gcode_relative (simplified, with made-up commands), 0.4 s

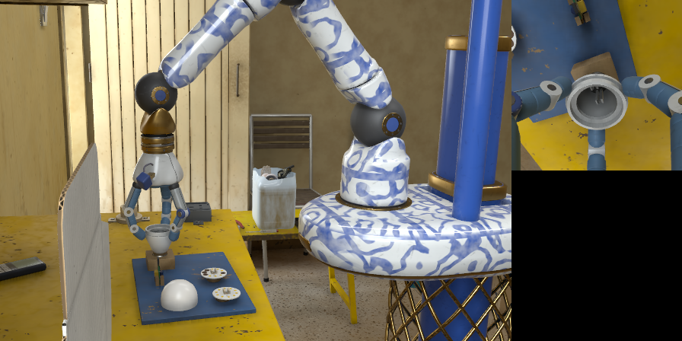R 516 39 78, 0 0 -100, 61 -79 0, 51, tips 0 -34 147, 29 17 146, -29 17 147. Base. Camera 640 1083 433, -28 -93 -23, -96 28 1

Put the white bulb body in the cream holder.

G91 G1 X1.6 Y-14.7 Z52.0 A-1.2 B-3.6 C5.4 S36.2
